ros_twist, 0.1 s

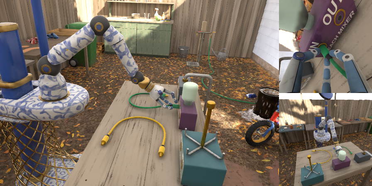R 707 119 62, 82 2 -57, -57 0 -82, 24, tips 0 -24 148, 13 13 148, -12 13 148. Base. Camera 689 -895 607, -15 89 -44, 98 18 3

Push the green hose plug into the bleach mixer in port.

twist: {linear: {x: 0.000, y: 0.000, z: 0.000}, angular: {x: 0.00, y: 0.00, z: 0.00}}
gripper: {position: 0.009}
thumb: {thumb_x: 0.000, thumb_y: 0.000, thumb_z: 0.000}
index: {index_x: 0.000, index_y: 0.000, index_z: 0.000}
middle: {middle_x: 0.000, middle_y: 0.000, middle_z: 0.000}
cmd_vel: {linear: {x: 0.000, y: 0.000}, angular: {z: 0.00}}
